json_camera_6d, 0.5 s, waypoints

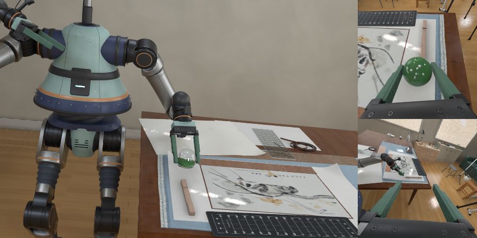R -392 -231 1394, 84 54 -9, -16 8 -98, 80. L 28 140 1516, 9 91 -41, -96 -3 -29, 69. Camera 669, 12 -94 -31
{"right": {"position": [-0.392, -0.231, 1.394], "rotation": [0.522, -0.838, -0.156, -0.161, 0.083, -0.984], "gripper": 0.080}, "left": {"position": [0.028, 0.140, 1.516], "rotation": [0.275, -0.414, -0.867, -0.957, -0.033, -0.288], "gripper": 0.069}}

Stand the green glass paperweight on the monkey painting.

{"right": {"position": [-0.392, -0.231, 1.394], "rotation": [0.522, -0.838, -0.156, -0.161, 0.083, -0.984], "gripper": 0.080}, "left": {"position": [0.210, 0.152, 1.500], "rotation": [0.471, -0.422, -0.775, -0.837, 0.063, -0.543], "gripper": 0.059}}
